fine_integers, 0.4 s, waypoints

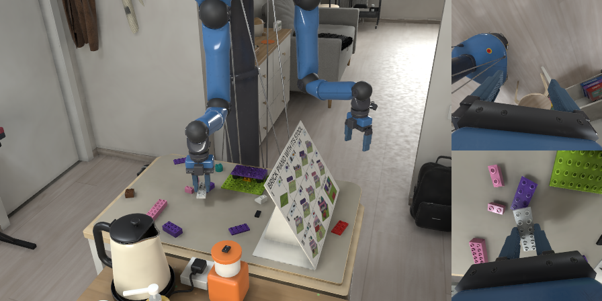R 336 -450 64, 0 -1 -100, 55 83 -1, 31. L 420 213 71, 0 0 -100, 100 -6 0, 94. Base. Camera 1526 -988 938, -77 41 -49, 50 86 -6
33597,-44987,6382,9072,30067,-101,3070,42042,21309,7136,-22816,-21592,-69,9400,0,0,0

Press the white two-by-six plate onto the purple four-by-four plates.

32715,-33567,7189,-1949,31366,55,0,42025,21315,7145,-22821,-21597,-65,9400,-4,9,0
